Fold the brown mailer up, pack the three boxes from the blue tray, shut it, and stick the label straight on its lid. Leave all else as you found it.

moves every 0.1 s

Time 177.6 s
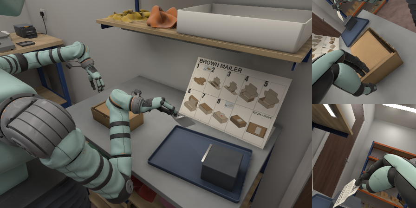C531 R514600402582557505552430451000t509539602i517533602m503545605e469634350 L425619484500600500418500557026t513480605i518441606m504441605e337584484

R480502510515491500500e489504499
R480505510514491501500e490505497
R480507510515491501500e488505495
R481508510515492500500t508514494i500497498m500491495
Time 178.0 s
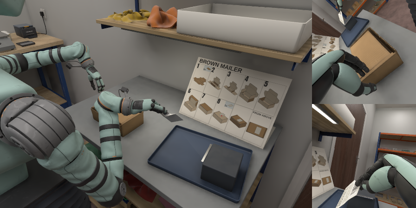C531 R506602407579555526559441445000t508539602i516533602m504545605e464636348 L425619484500600500418500557026t513480605i518441606m504441605e337584484

R481509510515492500500
R482510510515491500500i500498499
R483510511515491500500i500501500m500490495
R483511511515491500500
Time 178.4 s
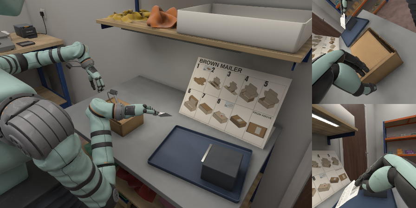C531 R497607414574545550567456440000t509539602i517532602m504545605e459638344 L425619484500600500418500557026t513480605i518441606m504441605e337584484

R483512511515491501500e498502489
R484513512514491501500e495502491
R483511516511493500500e488503498
R483508517507495500500
